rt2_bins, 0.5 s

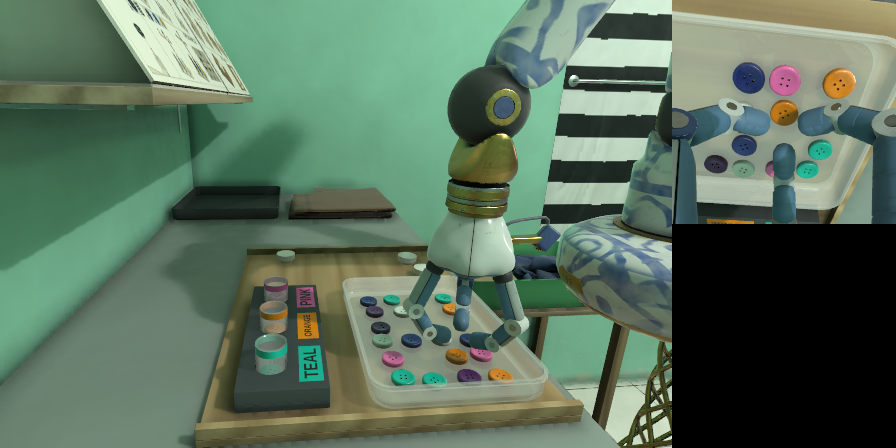R 427 181 838, 0 -1 -100, 31 95 -1, 24, tips 0 -20 133, 17 10 133, -17 10 133. Base. Camera 570 592 1092, 0 -96 -28, -100 0 2

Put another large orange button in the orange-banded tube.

0 128 128 110 129 128 127 213 128 128 128 128 128 128 128 128 128 128 128 128
